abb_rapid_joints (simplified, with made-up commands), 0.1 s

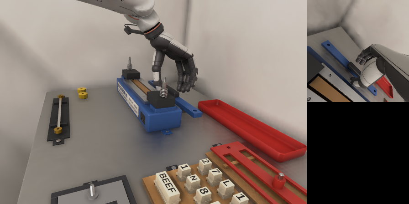R joints -6 26 72 -39 61 7, 780 12 53, -6 -16 -98, 98 -20 -3, 69, tips 21 21 176, 30 111 178, 6 111 178, -18 111 172, -39 114 155. Torso joints 326. Base. Camera 270 -430 266, 64 67 -38, 73 -68 5
MoveAbsJ [-5.7,26.1,71.8,-39.0,60.6,6.9], v10, fine, tool0;
g_MoveTo 68.7;
Set_thumb [21.3,21.3,176.5];
Set_index [29.9,111.1,178.3];
Set_middle [5.6,111.3,178.3];
Set_ring [-18.0,111.5,172.4];
Set_little [-39.3,114.4,155.5];
Set_torso [326.0];
Set_base [0.0,0.0,0.0];

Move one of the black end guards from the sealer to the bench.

MoveAbsJ [-5.7,26.0,69.9,-39.2,62.9,5.3], v80, fine, tool0;
g_MoveTo 68.9;
Set_thumb [21.3,21.2,176.5];
Set_index [29.9,111.2,178.3];
Set_middle [5.7,110.7,178.2];
Set_ring [-18.3,111.6,172.4];
Set_little [-39.3,114.7,155.5];
